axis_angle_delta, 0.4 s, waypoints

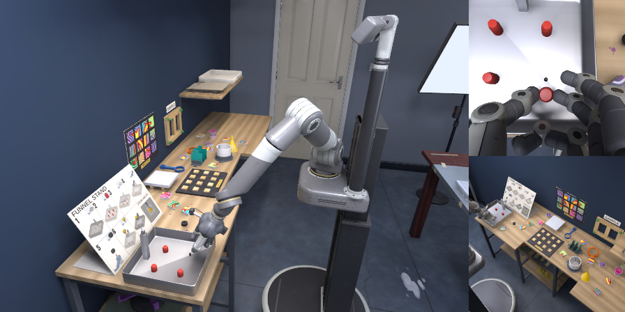R 536 390 71, 47 0 -88, 0 -100 0, 18, tips 0 -22 177, 30 29 178, 0 18 175, -30 -25 119. Base. Camera 149 1334 951, 22 -88 -43, -97 -25 1

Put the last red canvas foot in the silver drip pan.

position: 1.2 0.0 -0.7; rotation: 0.99 0.12 -0.01 2.4; gripper: 0.3; thumb: 0.0 1.3 -0.5; index: 0.0 0.0 0.1; middle: 0.0 -1.5 -0.6; ring: 0.0 0.0 0.1
base: 0.0 0.0 0.0
